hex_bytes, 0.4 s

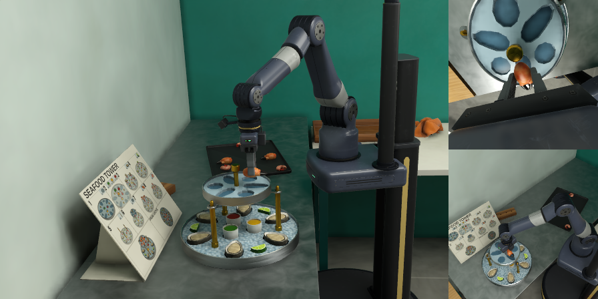R 47 527 1381, 0 100 0, 14 0 99, 33. Base. Camera 761, -2 32 95, 100 7 0

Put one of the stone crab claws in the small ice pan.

8027F8886800800800BE5800800800
